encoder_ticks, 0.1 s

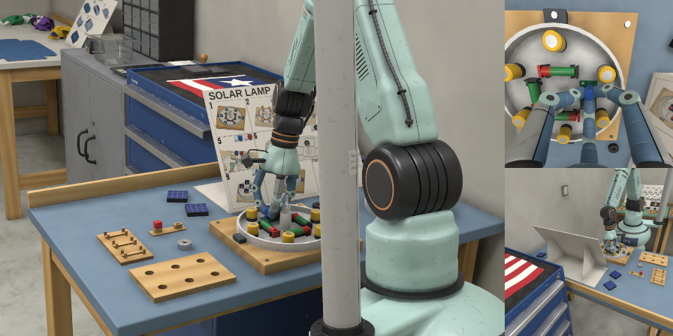R joints 16 22 119 19 34 4, 386 -78 56, 1 14 -99, 81 -58 -7, 7, tips 0 -13 146, 14 6 145, -5 4 143. Torso joints 256. Base. Camera -664 842 655, 73 -60 -34, -62 -78 4
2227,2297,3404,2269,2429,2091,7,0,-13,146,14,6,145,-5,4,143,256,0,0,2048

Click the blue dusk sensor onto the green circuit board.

2226,2307,3405,2272,2422,2087,0,0,0,140,-2,-1,137,3,-2,137,256,0,0,2048
